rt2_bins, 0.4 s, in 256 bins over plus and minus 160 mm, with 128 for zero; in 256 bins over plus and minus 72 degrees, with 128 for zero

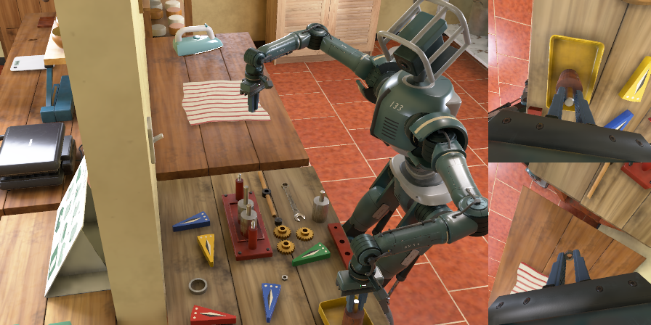R 504 -334 219, 0 0 -100, 74 67 0, 16. L 399 563 105, 0 1 -100, 100 0 0, 20. Base. Camera 876 1459 1269, -15 -80 -58, -98 18 1

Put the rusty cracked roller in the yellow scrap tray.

0 128 128 128 128 128 128 255 128 128 130 128 128 128 179 128 128 128
